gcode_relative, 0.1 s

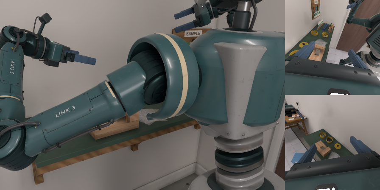R 419 -129 469, 65 64 -40, 76 -54 37, 110. L 398 265 359, 13 -95 -29, -99 -14 -1, 110. Base. Camera -358 509 524, 79 -50 -35, -52 -85 5

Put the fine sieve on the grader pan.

M100 (base) 13.1 -10.9 -0.6
